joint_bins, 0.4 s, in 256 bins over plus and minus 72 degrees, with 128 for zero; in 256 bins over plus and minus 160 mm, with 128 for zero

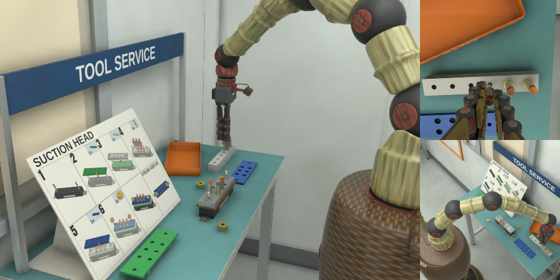R joints 31 39 25 64 0 53 -38, 644 -369 97, -1 0 -100, 11 -99 -1, 8. Torso joints 251. Base. Camera 45 985 605, 41 -85 -34, -90 -44 3

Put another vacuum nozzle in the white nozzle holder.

128 129 128 128 128 127 128 0 128 128 128 128
